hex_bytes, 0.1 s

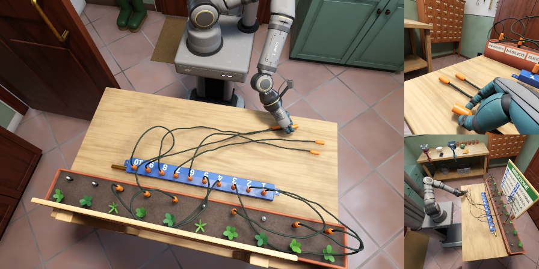R 298 866 423, 57 82 5, 9 0 -100, 5, tips 13 27 105, 13 52 105, 5 37 63. Base. Camera 892, -4 91 42, 100 4 0

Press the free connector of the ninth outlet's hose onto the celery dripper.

7D784D6FA7F376C7D5FFF80B8617E980B7D37EA8018007F2800800800
